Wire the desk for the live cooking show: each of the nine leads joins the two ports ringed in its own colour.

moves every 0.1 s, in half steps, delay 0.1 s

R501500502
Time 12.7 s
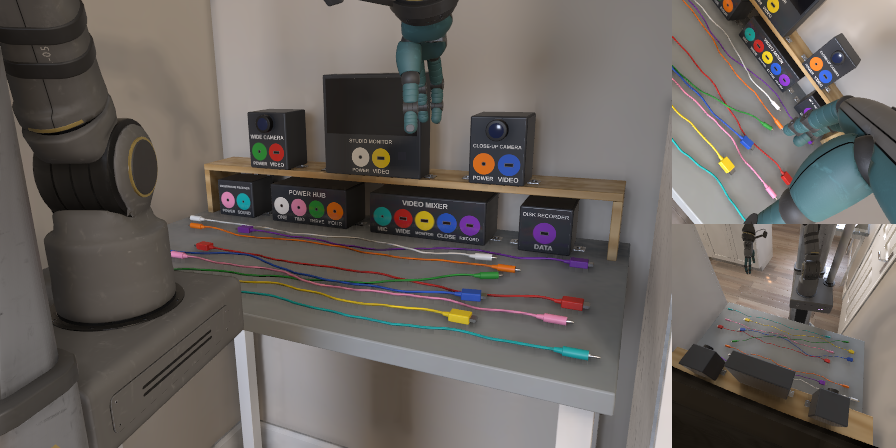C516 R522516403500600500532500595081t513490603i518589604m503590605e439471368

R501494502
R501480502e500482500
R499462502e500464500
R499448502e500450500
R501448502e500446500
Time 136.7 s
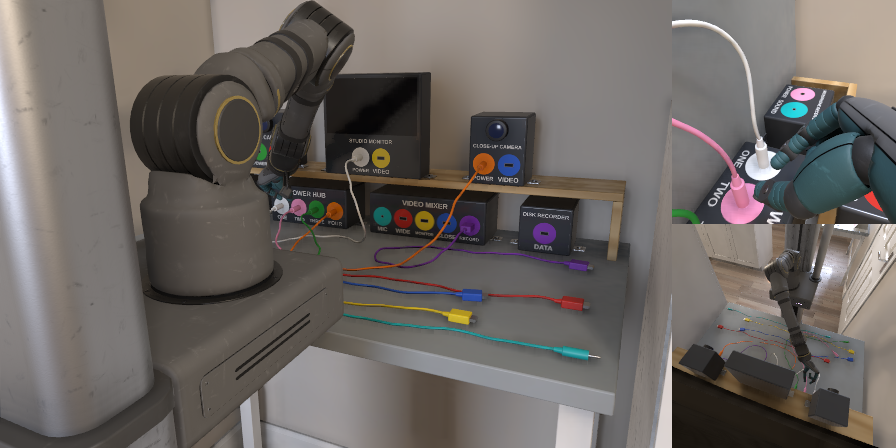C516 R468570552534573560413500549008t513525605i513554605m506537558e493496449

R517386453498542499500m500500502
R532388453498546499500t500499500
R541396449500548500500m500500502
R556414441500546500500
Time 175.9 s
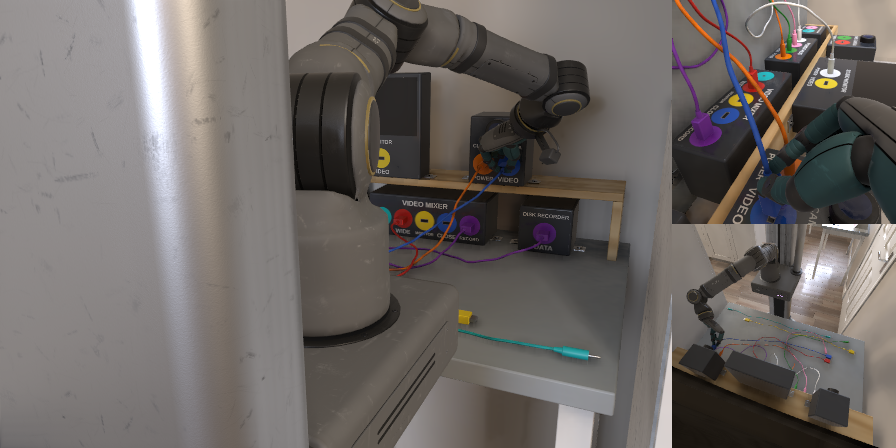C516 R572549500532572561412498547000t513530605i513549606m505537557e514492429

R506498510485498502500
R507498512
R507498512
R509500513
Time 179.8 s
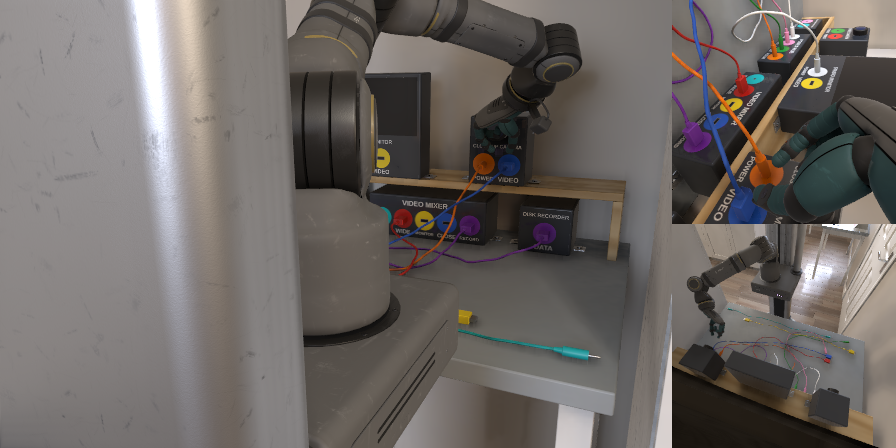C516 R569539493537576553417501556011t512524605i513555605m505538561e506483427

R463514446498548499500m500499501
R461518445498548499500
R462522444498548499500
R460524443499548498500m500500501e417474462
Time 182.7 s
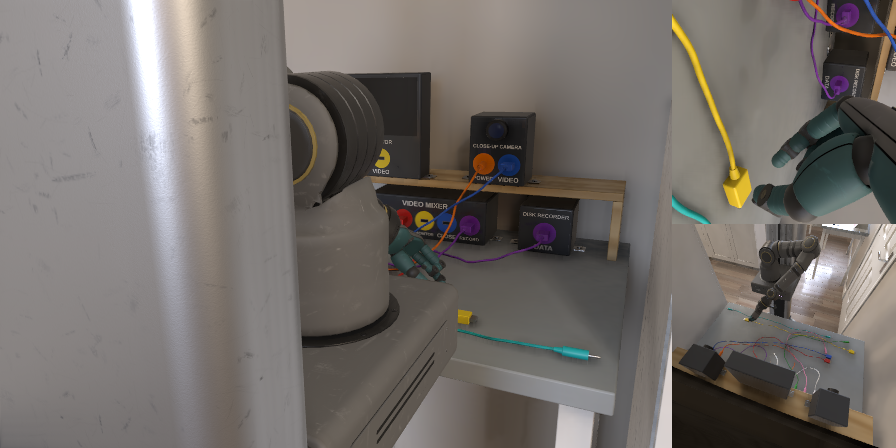C516 R534581439559573466546504588010t512524605i513555605m506537562e442496404

R512544493
R512538493
R507526496
R505516497
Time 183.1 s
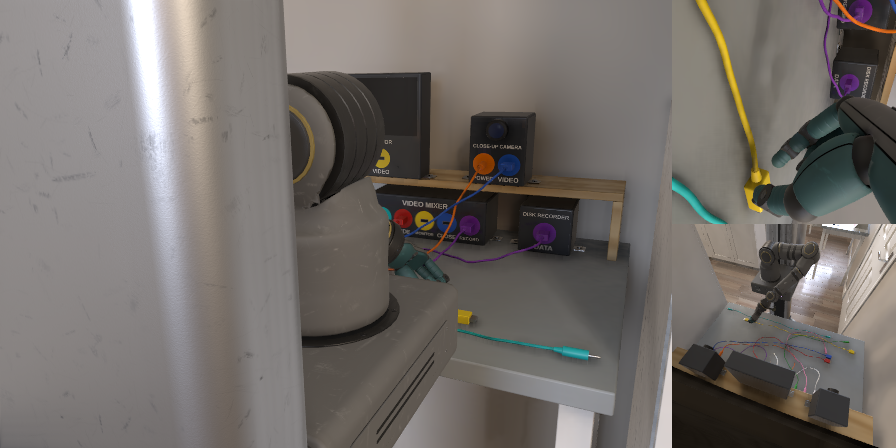C516 R536587438559573466546504588010t513524605i513555605m506537562e441503406

hold
hold
R502502501
hold
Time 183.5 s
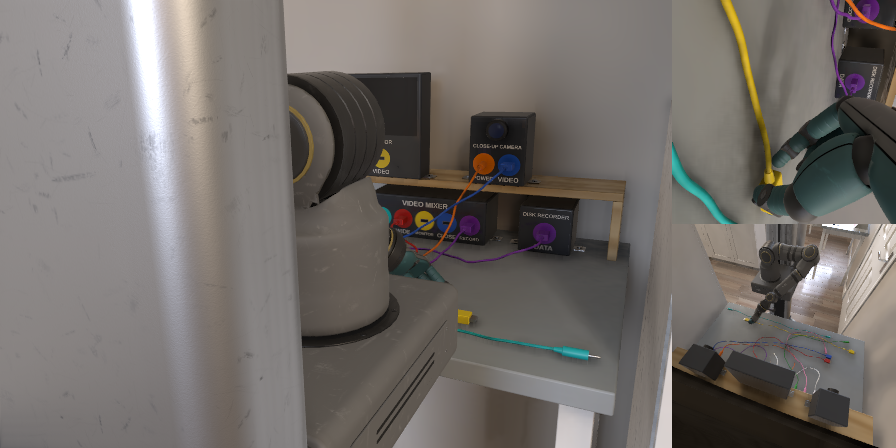C516 R536589438559573466546503588010t513524605i513555605m506537562e441504406

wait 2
Rt500505500i500495500
hold
Rt500505500i500494500
Rt500505500i501494500
Rt500505500i501494500
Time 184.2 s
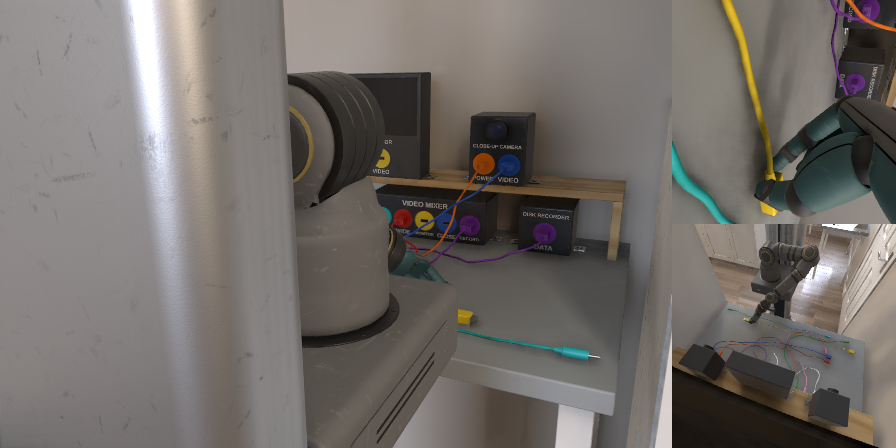C516 R536589438559573466546503588003t513528605i513551606m506537563e441504406

Rt500505500i501493500
Rt500501499i501495499
Rt500505498i501493497m500500499
Rt501509497i502490496m500500497
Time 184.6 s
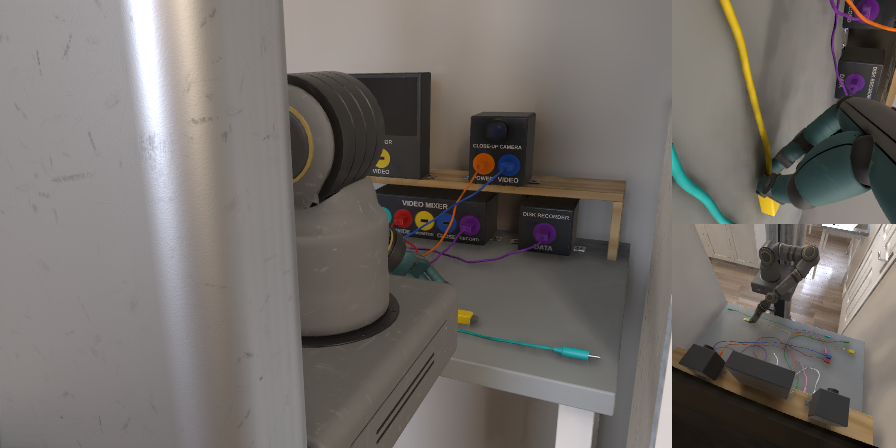C516 R536589438559573466546503588000t513530605i513548606m506537562e441504406

Rt501508498i502491497
R502498499t501506498i501494498m500500497
R502494501t501507498i501493498m500500497
R502486501i501492497
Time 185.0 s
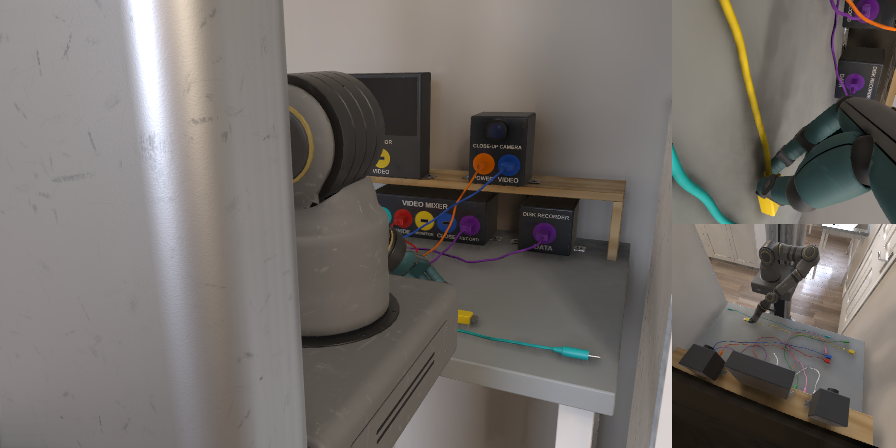C516 R536589438559573466546503588000t513530605i514548606m506537559e441504406

R502476501t500505498i500494498m500500497
R502470499m500500499
R502472499i501494498
R502478499
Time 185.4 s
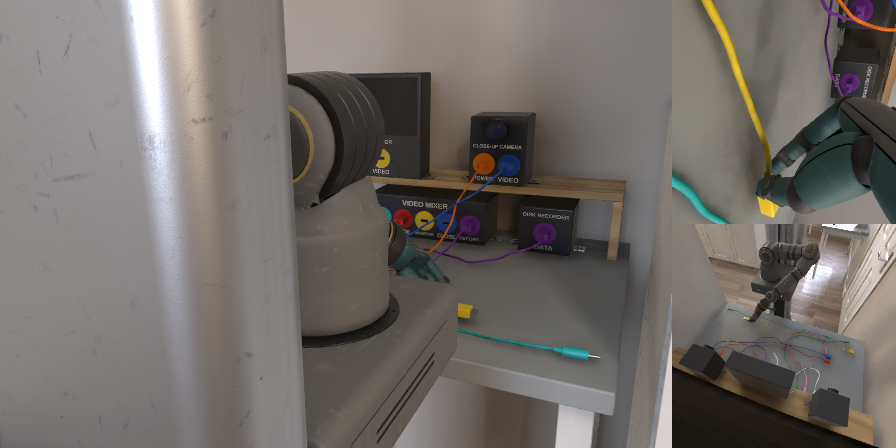C516 R536586438559573466546504589000t513529605i513548606m506537556e441501406

R502484501
hold
hold
R502498501
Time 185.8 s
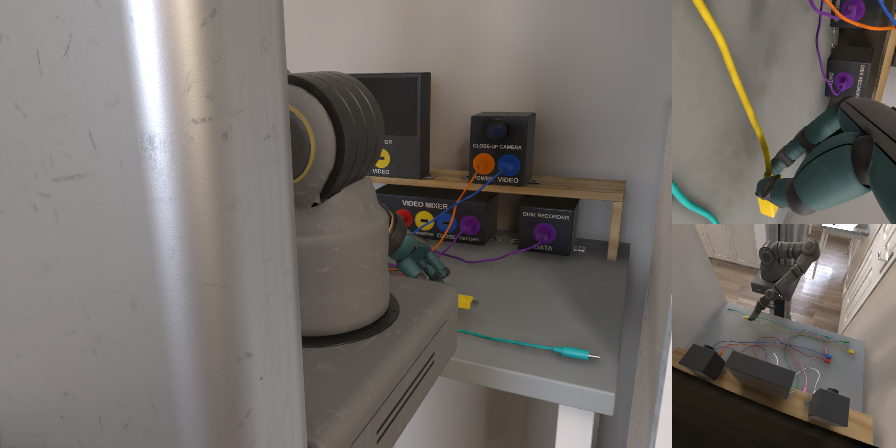C516 R536583438559573466546504589001t513529605i514547606m506537557e442498405

hold
hold
R512486510495486505500
R519474520489474509500
R524464525486462513500
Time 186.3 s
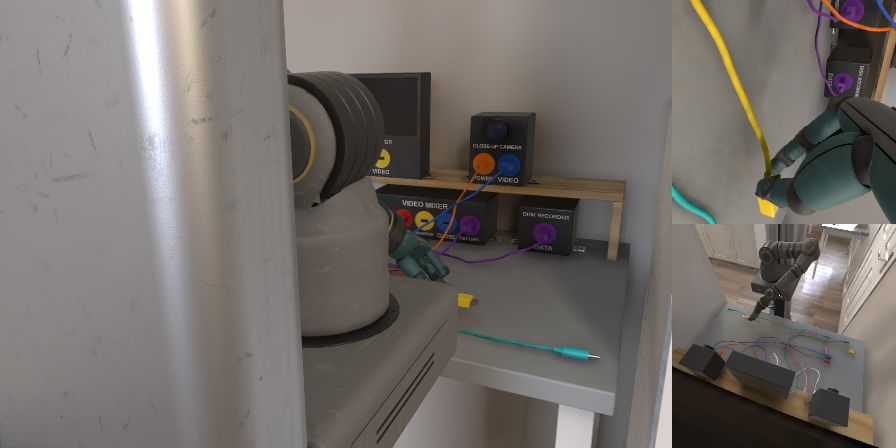C516 R537581439559573467543505590001t513529605i514547606m506537557e444495406

R525464528485460515500e551440525
R522464531487458515500
R517466536488456513500t501507498i501494498
R508470544490456512500t501506498i501495498
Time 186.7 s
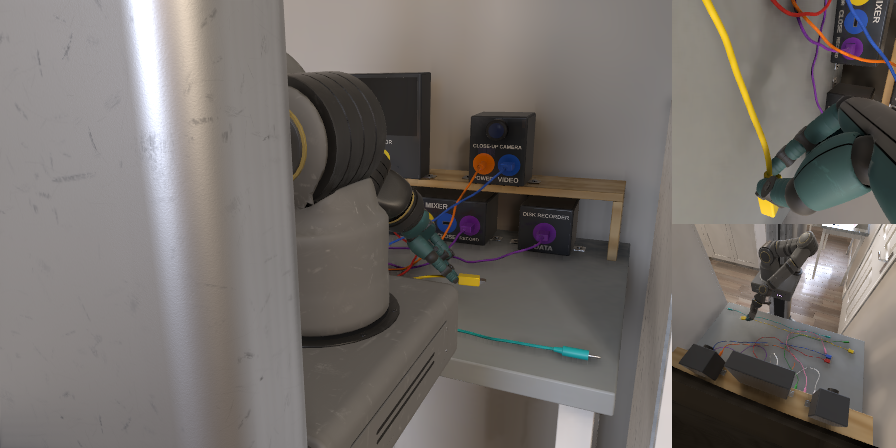C516 R540576444560576475520516597001t513529605i514547606m506537557e453485410

R500474550493454509500
R494480557498454508500t500506499
R486482563500454506500
R481486567502454507500e523494515
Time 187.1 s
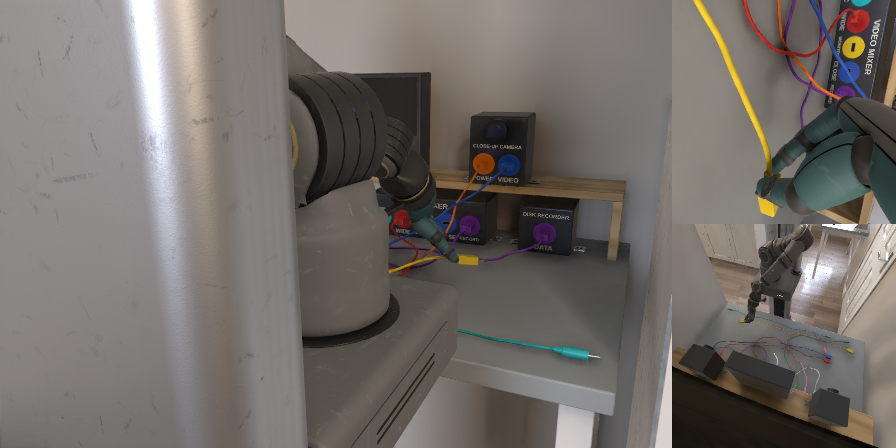C516 R540572453561579488493520598001t513529605i514548606m506537557e459479412

R478488571502454507500e522498517
R478488571502454507500e524502519
R477488573504454507500
R478488571504454507500
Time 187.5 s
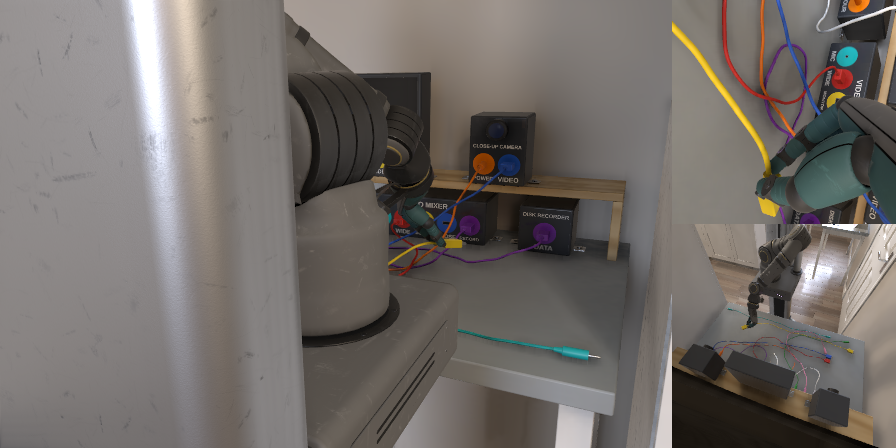C516 R537570464559580503470518594000t513529605i514548606m506537557e462479414

R478490571504454507500
R478490571502452507500
R477490573504452507500
R479490573505454505500e533520532
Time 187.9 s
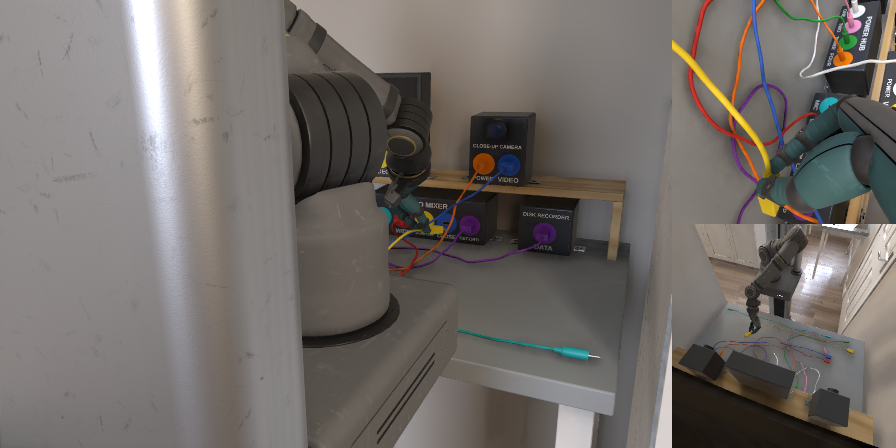C516 R532568477553582520446515583000t513529605i514548606m506537557e467479418

R483494574507456506500e534528535
R490506580510458503500
R500518587514462502500
R515534596519466499500t501507498i501492498
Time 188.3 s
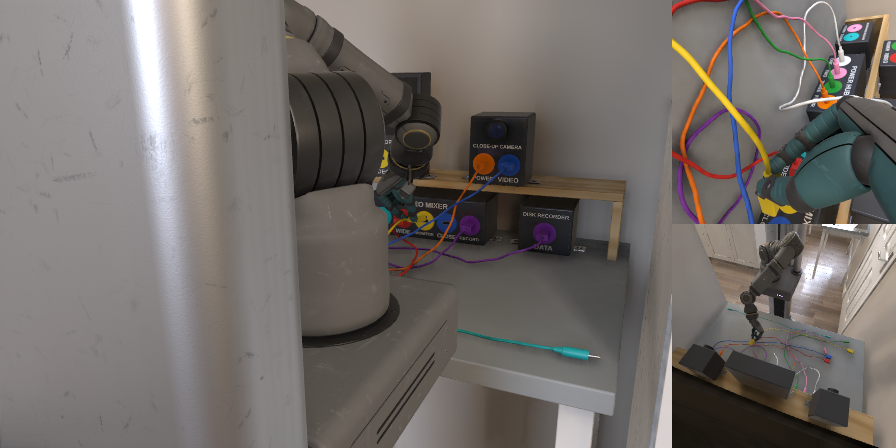C516 R529568492542583537424510564000t513530605i514548606m506537557e475486425

R526548601523470498500t501508497m500500499
R534556601524476496500t501509497i501491497m500500498
R535554595524480496500t500510497i501490496e570588539
R531542575m500500498e557574526
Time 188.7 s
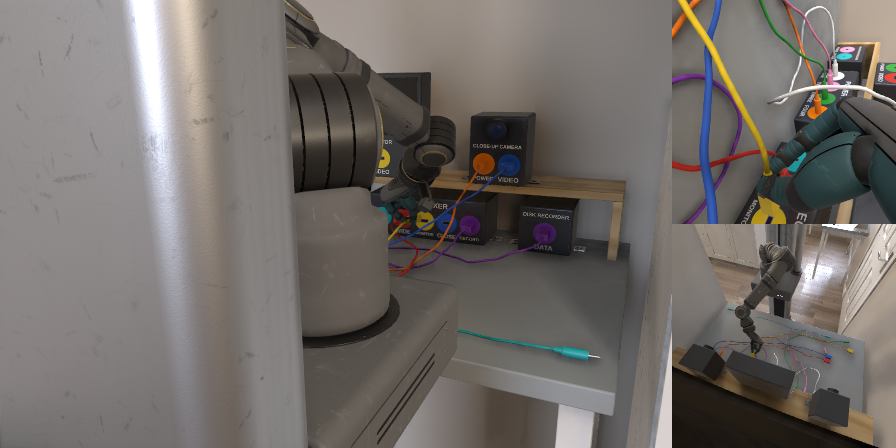C516 R532575510536577553414505551000t513530605i513548606m506537555e487499434

R525528551511494499500e541554516
R517516530t501510497m500501498
R510508515t501509497i502491497
Rt501506498i501494498m500500501
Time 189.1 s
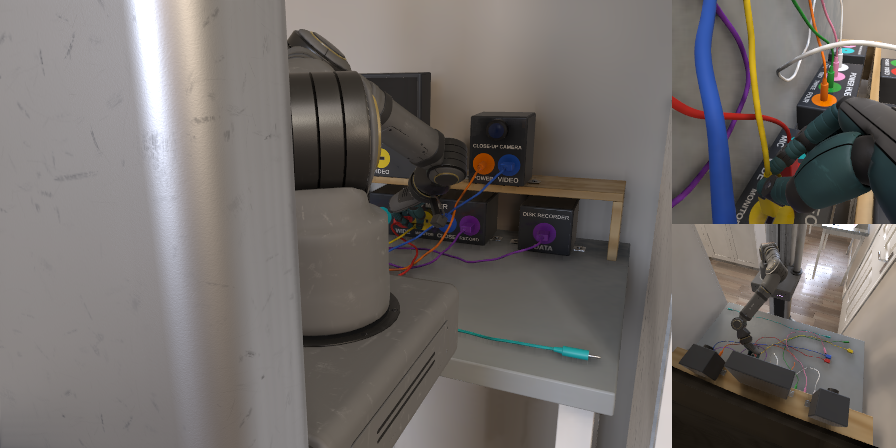C516 R536580518534573559412502548001t513529605i513548606m506538553e492506436

Rm500499502
Rm500499503
hold
hold
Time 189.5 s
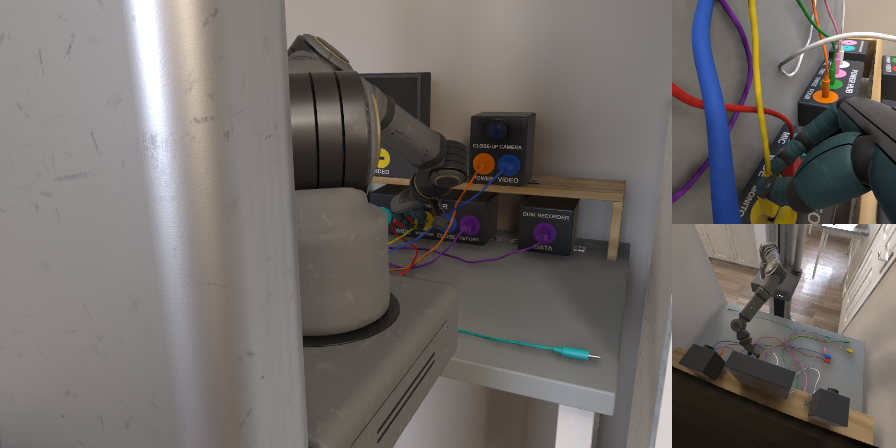C516 R536580519534573559412502548000t513529605i513548606m506537555e492506436

hold
R502496501495500503500
R502496501490500506500
R502494501490500506500
R502496501491500504500
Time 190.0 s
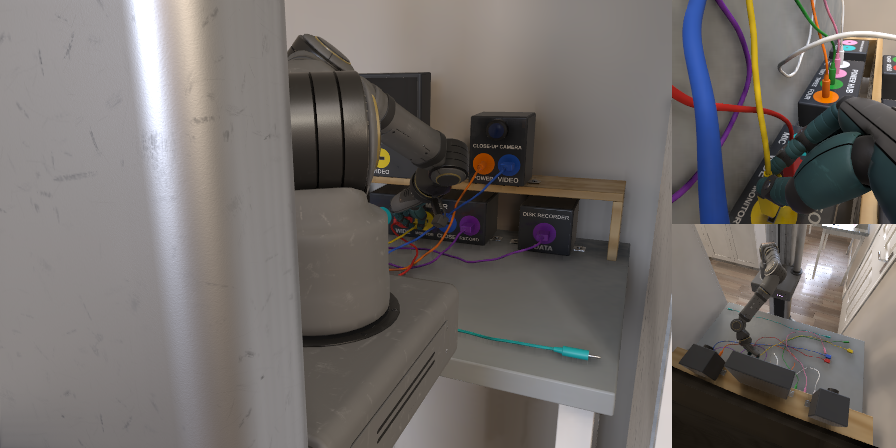C516 R536580519533575558412502548000t513529605i513548606m506537556e493506436

hold
R502498501498500501500
hold
hold
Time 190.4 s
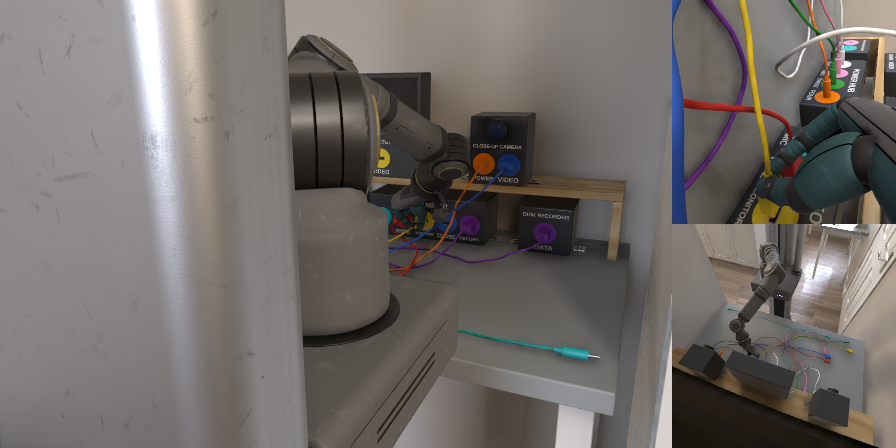C516 R536580519532577555412503548000t513529605i513548606m506537556e494506436

R503500503499500498500
R504500507497498495500
R506500510
R506498510
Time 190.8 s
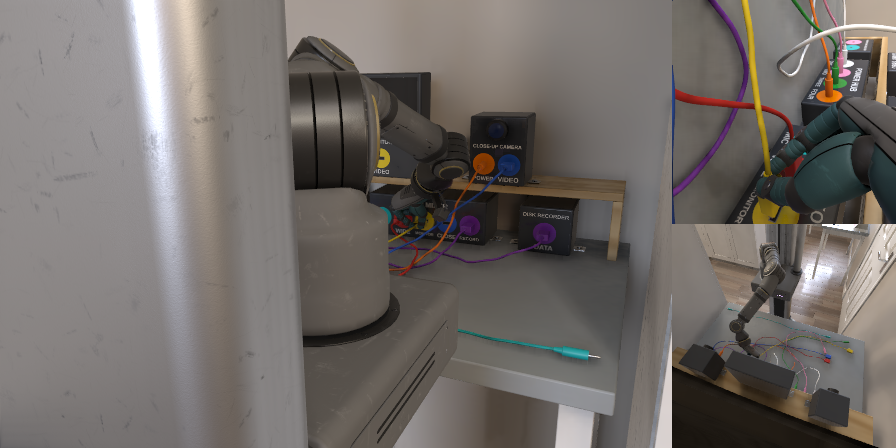C516 R537580520533578554412505547000t513529605i513548606m506537556e494507436

R507498510
R510500509
R509500507
hold
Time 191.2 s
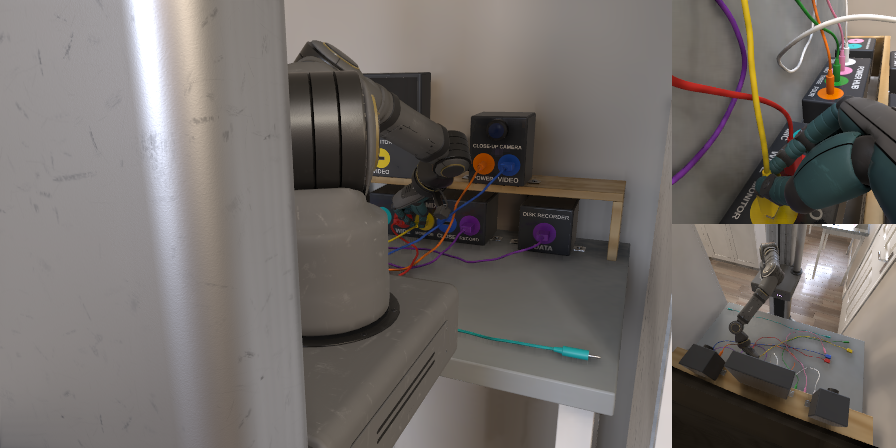C516 R537580522533578554412505547000t514530605i513548606m506537556e496508436

hold
Rt499507498i501492498
Rt499508498
Rt499509497i501491497m500500499
Rt499509497i501490496m500500498
R509500507
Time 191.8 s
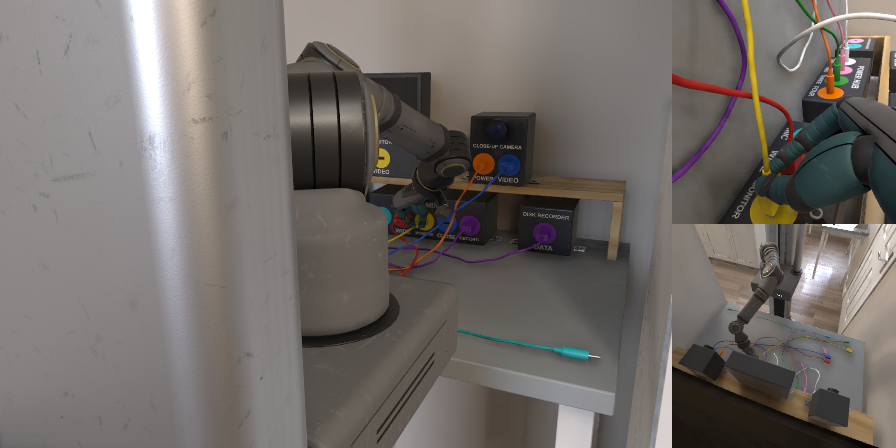C516 R537580522533578554412505547000t514530605i513548606m506537556e496508436

R511500512m500500498
R516500517m500501498
R519502522
R519502520
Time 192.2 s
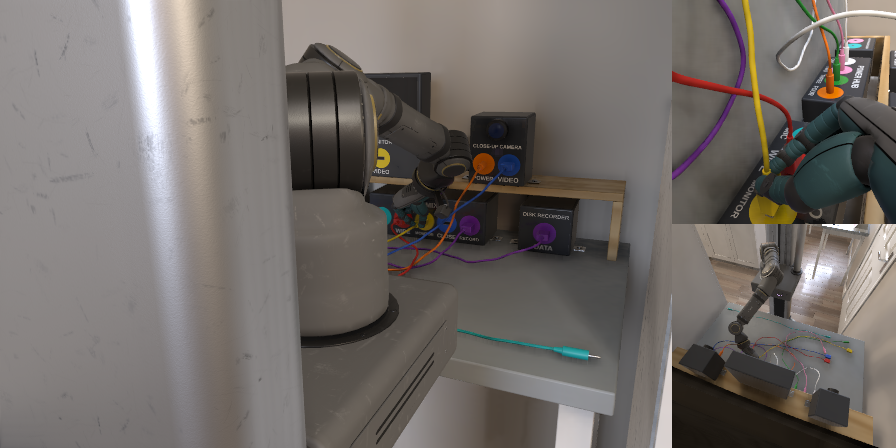C516 R538580522532578554411505546000t515530605i513548606m506537554e497509436

R520502518
R514504510
R508500500
R503500497
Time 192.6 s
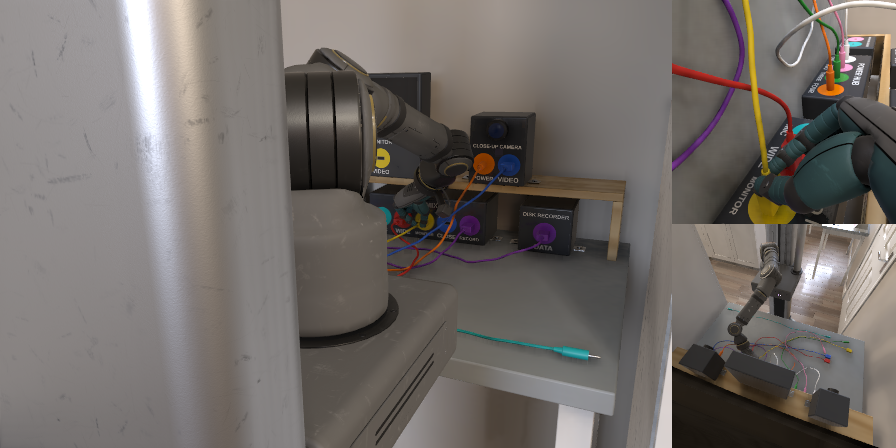C516 R538580523532578554411505546001t515529605i513548606m506538553e499511436

R500500494
R500500494
hold
hold
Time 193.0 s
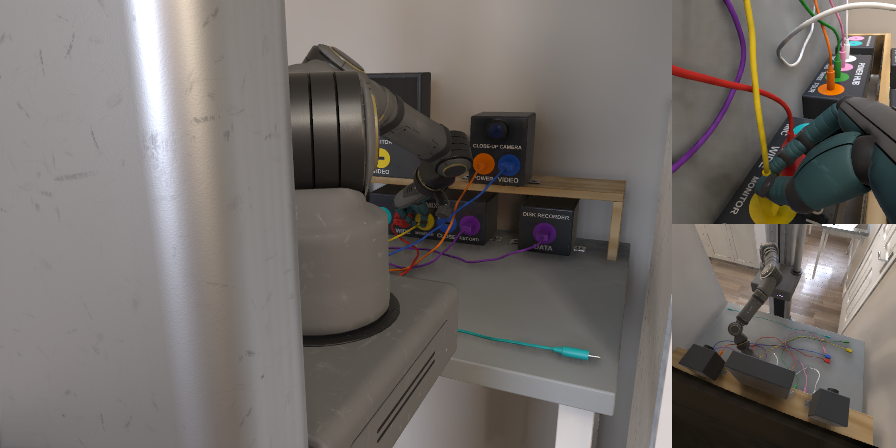C516 R538580523533578554412505547001t514530605i513548606m506538553e497509436

R501498496
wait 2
R499496496i502490497
R500494494t500505498i501494498m500500502
R498494491t500498499i500502499m500499505
R497490489t500494500i499506499
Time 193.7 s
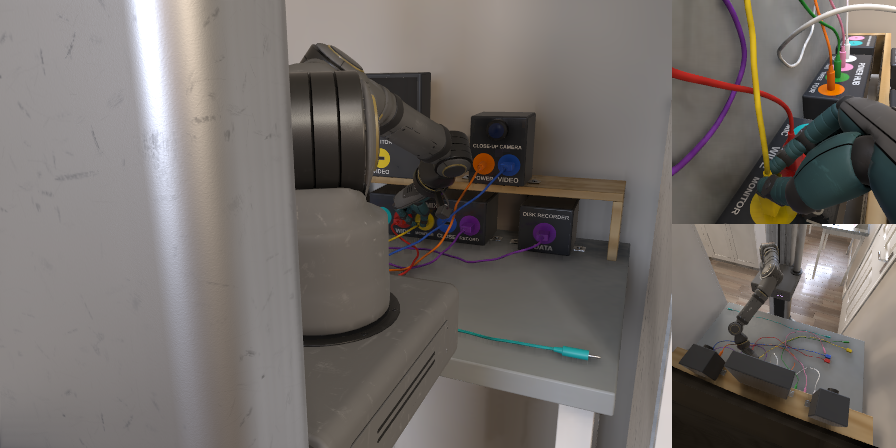C516 R538580523533578554412505547000t513530604i513548606m506538553e497509436

R489468478t500491501i499509500m499499507
R483442464500502500500t500494501
R481416455500510500500m500499503e439426481
R486400453500520500500i500501500m500500502
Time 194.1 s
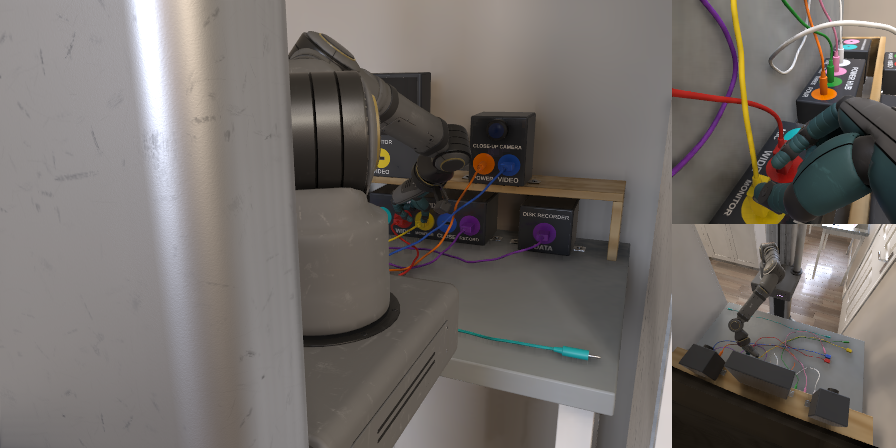C516 R537576519533577554412505547009t513524604i513554605m505536561e493504435

R496388455500532500500
R508382458501542498500
R516388457501548498500
R526400451501550498500e448436450
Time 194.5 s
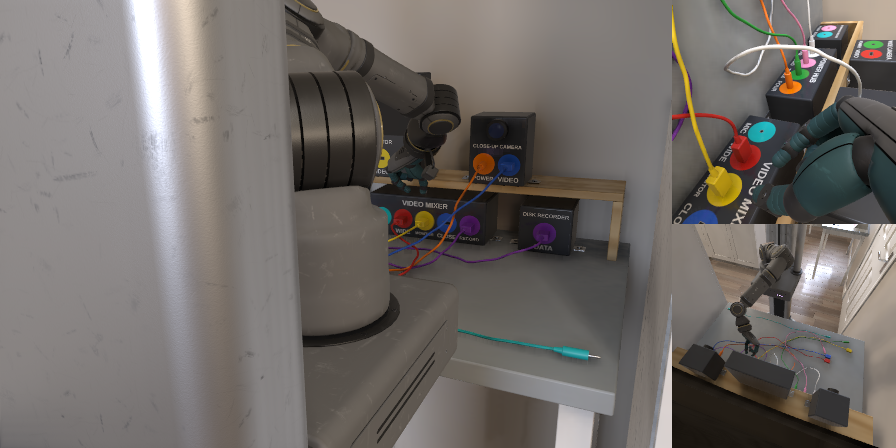C516 R535558512542577548420505560010t513523605i513555605m505536563e482489429

R540420439501550498500
R554440428501548498500
R568462415501548498500
R577480403501548498500e483474472
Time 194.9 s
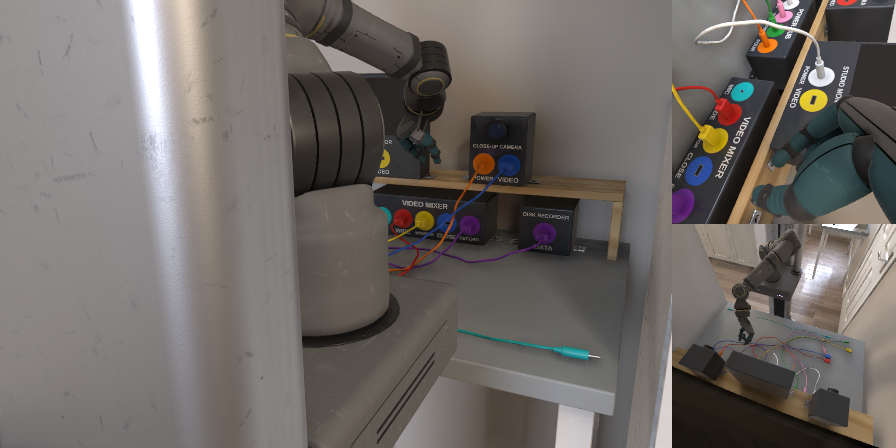C516 R543543500556576533443506582011t513523605i513555605m505536563e474478420

R583492397501550498500e487484480
R586498393501550498500e491490487
R589500392501550498500e498492493
R589500392501548496500e503494497
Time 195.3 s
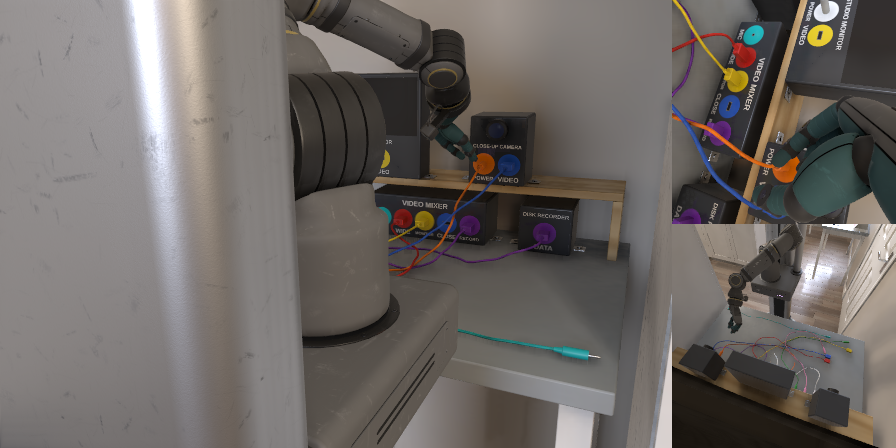C516 R557541483563576517469506595011t513523605i513555605m505536563e473475417

R589500392501548496500e508496500
R587502391501548498500e513500506
R580508392501546498500e514504510
R573516390501544498500e515508515
